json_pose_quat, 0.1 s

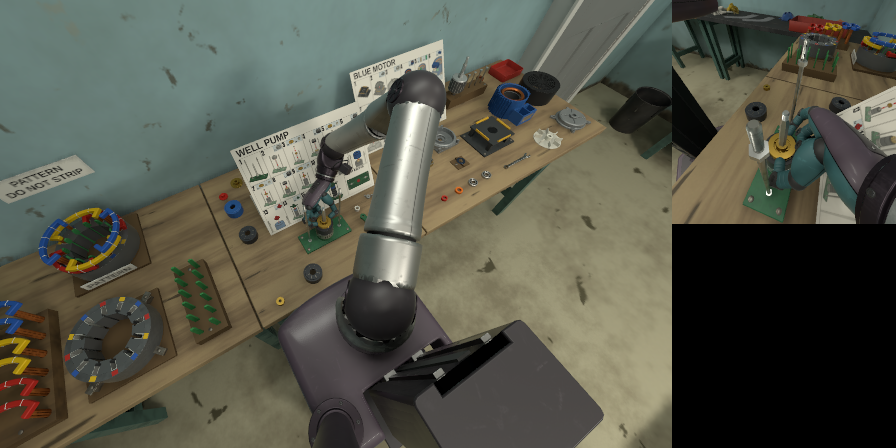R 393 -71 77, -52 -1 -86, -2 100 0, 24, tips 17 20 106, 17 73 107, 7 45 63, -11 43 56, -22 42 51. Base. Head -31 60. Camera -1 118 834, 43 -25 -87, -51 -86 0
{"arm": {"position": [0.393, -0.071, 0.077], "rotation": [0.269, 0.008, -0.963, 0.005], "gripper": 0.024, "thumb": [0.017, 0.020, 0.106], "index": [0.017, 0.073, 0.107], "middle": [0.007, 0.045, 0.063], "ring": [-0.011, 0.043, 0.056], "little": [-0.022, 0.042, 0.051]}, "base": [0.000, 0.000, 0.000], "head": [-0.535, 1.051]}

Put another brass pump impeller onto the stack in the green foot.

{"arm": {"position": [0.392, -0.069, 0.075], "rotation": [0.269, 0.008, -0.963, 0.004], "gripper": 0.009, "thumb": [0.016, 0.026, 0.105], "index": [0.018, 0.065, 0.106], "middle": [0.007, 0.046, 0.063], "ring": [-0.010, 0.043, 0.057]}}
